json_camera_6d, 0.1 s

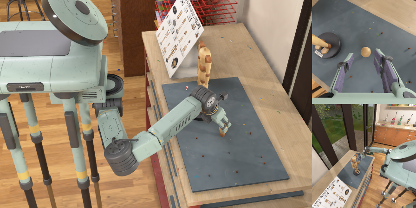R 256 73 1723, 36 40 85, 68 51 -53, 56. Base. Camera 1293, 1 -75 -66
{"arm": {"position": [0.256, 0.073, 1.723], "rotation": [0.640, -0.763, 0.085, 0.679, 0.511, -0.528], "gripper": 0.056}, "base": [0.000, 0.000, 0.000]}

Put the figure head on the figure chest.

{"arm": {"position": [0.259, 0.081, 1.727], "rotation": [0.666, -0.741, 0.089, 0.644, 0.511, -0.569], "gripper": 0.056}, "base": [0.000, 0.000, 0.000]}
